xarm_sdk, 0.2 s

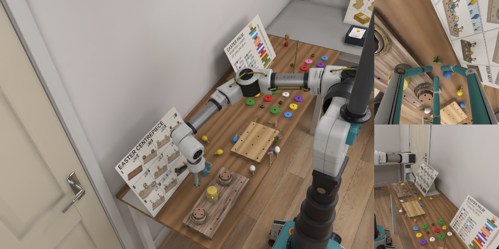R 502 148 70, 10 -22 -97, 46 -85 25, 26, tips 0 -19 199, 16 10 199, -17 10 199. Base. Camera -103 916 1388, 45 -55 -70, -83 -55 -10
arm.set_servo_cartesian([502.2, 147.9, 70.5, 165.7, 0.9, 28.0])
arm.set_gripper_position(126)
arm.move_thumb(0.0, -19.4, 199.1)
arm.move_index(16.3, 9.5, 199.0)
arm.move_middle(-17.1, 9.8, 199.1)
base.move(0.0, 0.0, 0.0)

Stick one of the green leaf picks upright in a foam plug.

arm.set_servo_cartesian([502.6, 146.0, 63.5, 165.9, 1.2, 28.0])
arm.set_gripper_position(135)
arm.move_thumb(0.0, -20.3, 199.8)
arm.move_index(17.9, 9.8, 199.7)
arm.move_middle(-17.7, 10.1, 199.6)
base.move(-0.1, 0.0, 0.0)
